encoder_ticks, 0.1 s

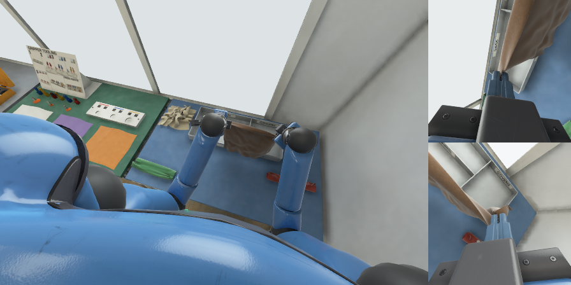R joints -12 7 130 -5 -97 -51, 543 -138 329, 64 4 -77, 67 -51 53, 2. L joints -19 5 130 -13 -95 -75, 533 115 330, 68 1 -74, -74 -3 -68, 3. Torso joints 806. Base. Camera 95 20 896, 49 15 -86, 29 -96 0
1912,2130,3522,1989,944,1471,2,1832,2110,3532,1896,968,1194,3,806,0,0,2048

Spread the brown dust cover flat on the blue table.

1901,2125,3521,1963,952,1373,0,1845,2109,3529,1899,971,1184,1,806,0,0,2048
